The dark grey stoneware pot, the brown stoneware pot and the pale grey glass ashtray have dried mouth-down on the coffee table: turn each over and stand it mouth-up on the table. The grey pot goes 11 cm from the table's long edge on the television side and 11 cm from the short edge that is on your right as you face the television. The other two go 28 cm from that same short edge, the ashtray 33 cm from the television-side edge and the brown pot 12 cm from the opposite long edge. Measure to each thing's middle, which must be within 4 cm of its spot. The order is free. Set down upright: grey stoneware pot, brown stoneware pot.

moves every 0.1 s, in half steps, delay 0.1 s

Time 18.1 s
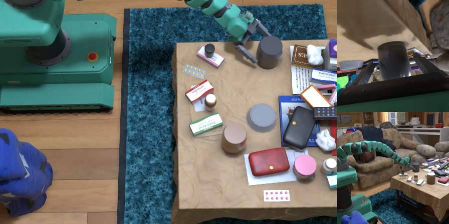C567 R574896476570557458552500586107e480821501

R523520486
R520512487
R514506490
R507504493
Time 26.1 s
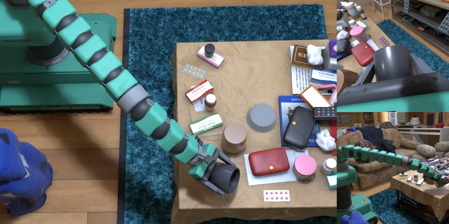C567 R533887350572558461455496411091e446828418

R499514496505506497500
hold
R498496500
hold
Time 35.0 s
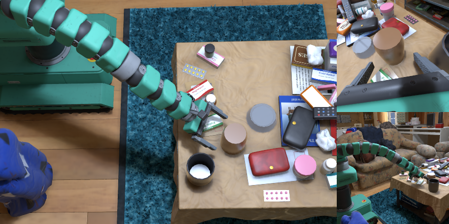C567 R530891394573562471463500407110e439814436

hold
hold
R506502499
R513508496
R526518492
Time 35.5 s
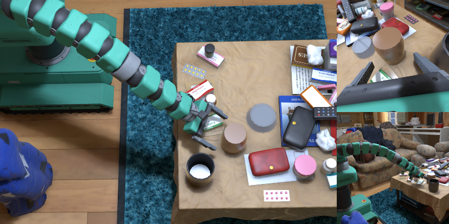C567 R531892393573561471463500407110e440815435

R533524487
R536526490
R535522488
R530518491
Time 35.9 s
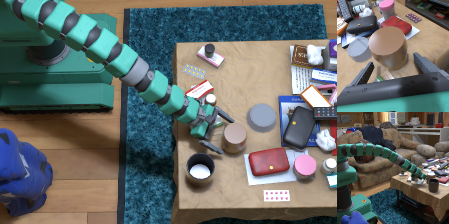C567 R537897391573562471463500407110e446820433

R521514494
R513508496
R507504497
hold
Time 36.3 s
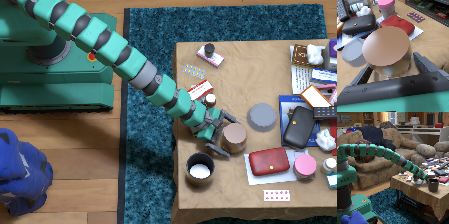C567 R542901390573562471463500407110e452824433

R500496498
R500496498500500500460
R500496500500500500460
R500496500500500500460
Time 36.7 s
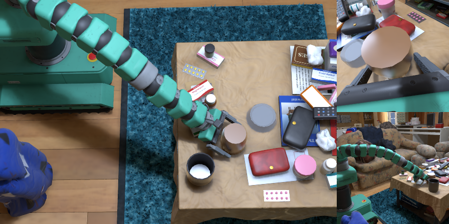C567 R542901389573562471463500407110e452824433

R500496500500500500460
R500496500500500498490
R500496500500500498490
R500496500500500500490
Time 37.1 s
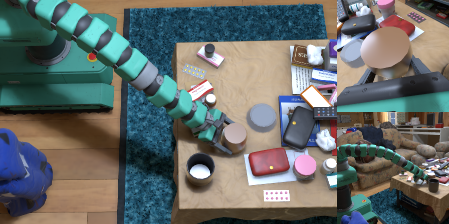C567 R542901389573562471463500407083e452824433

hold
hold
R500496502
hold
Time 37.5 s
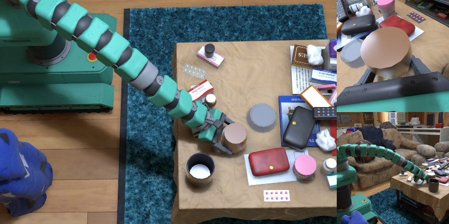C567 R543901389573562471463500407084e453824433

hold
hold
hold
R500494500
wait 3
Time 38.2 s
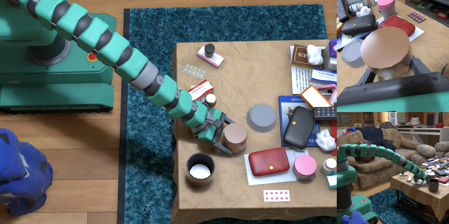C567 R543901389573562471463500407084e453824433

R500490502
R501482504
R504470511496496499500
R509460520492494501500
R515452533487490504500
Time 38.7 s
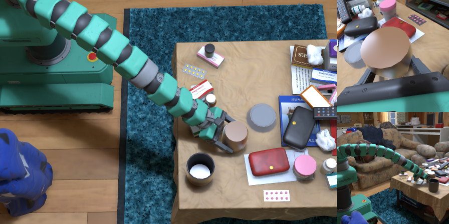C567 R543898390574561471464499407084e453821434

R521450544483486507500
R527452553476480508500
R535460567472478509500
R541474580470476509500
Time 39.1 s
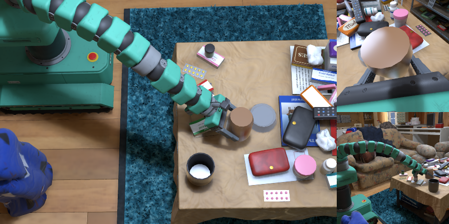C567 R547890397574561471472489405084e455813441

R546484587470476509500
R547490591470476509500
R547494591468478509500
R546496595468478509500
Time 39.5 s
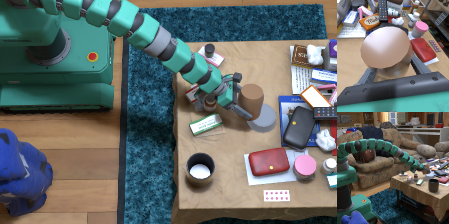C567 R557886417575560471493464407084e463809454

R548496598470478509500
R546494595470478509500
R546494595470478509500
R544496587470478511500
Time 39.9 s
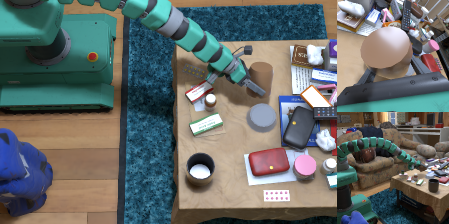C567 R568886436576558470511444418084e473808469

R536496575470478511500
R525498555470478511500
R514496535470478511500
R507496516461470515500
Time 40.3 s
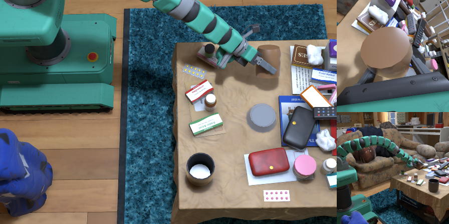C567 R576886452576558470528429435084e482807483

R501494504448462519500
R498496500435452523500
R498494500426444528500
R500494502422440529500
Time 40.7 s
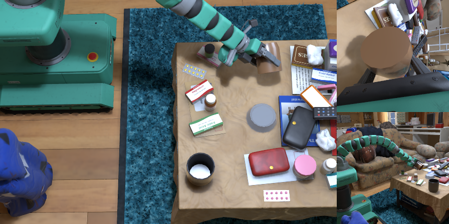C567 R576886453576558470552418475084e483806485

R500494500420440529500
R500496502420440529500
R498496502422442529500
R498496500430448526500
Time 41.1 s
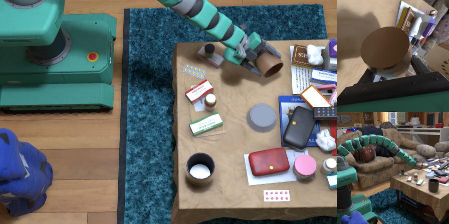C567 R577886453576558470565434538084e484805486

R498496500439456522500
R501498504452464518500
R503502509465474512500
R504508511474480510500
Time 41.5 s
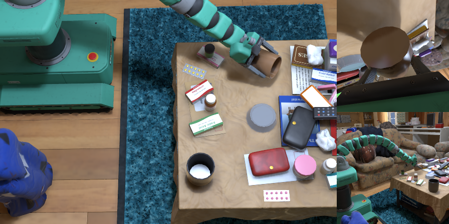C567 R577886454576558469549481585084e485806488

R506512513478484508500
R506510513483488505500
R502506511489494502500
R501500508496496501500
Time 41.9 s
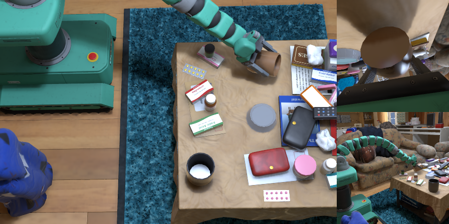C567 R578889456576558469539498592084e486810491

hold
hold
hold
R498494500500500500509
hold
